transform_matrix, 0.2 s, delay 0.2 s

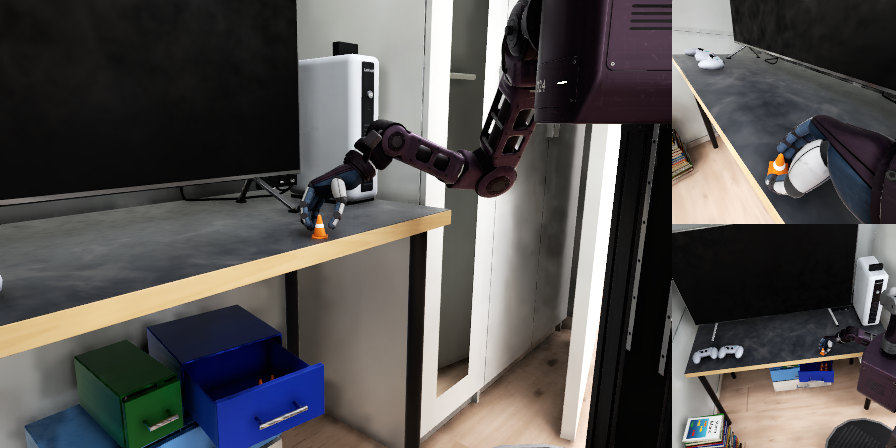R 435 -173 757, 16 51 -85, 95 -31 0, 30, tips 13 18 104, 17 61 105, 3 61 105, -10 61 102, -23 63 92. Camera 431 667 933, -3 -98 -21, -100 3 0
matrix: 0.261 0.951 0.163 0.435 0.804 -0.308 0.509 -0.173 0.534 -0.002 -0.845 0.757; gripper: 0.030; thumb: 0.013 0.018 0.104; index: 0.017 0.061 0.105; middle: 0.003 0.061 0.105; ring: -0.010 0.061 0.102; little: -0.023 0.063 0.092

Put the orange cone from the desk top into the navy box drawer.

matrix: 0.261 0.951 0.164 0.435 0.804 -0.308 0.509 -0.174 0.535 -0.002 -0.845 0.757; gripper: 0.019; thumb: 0.013 0.023 0.104; index: 0.017 0.054 0.105; middle: 0.003 0.056 0.105; ring: -0.010 0.054 0.103; little: -0.023 0.058 0.092
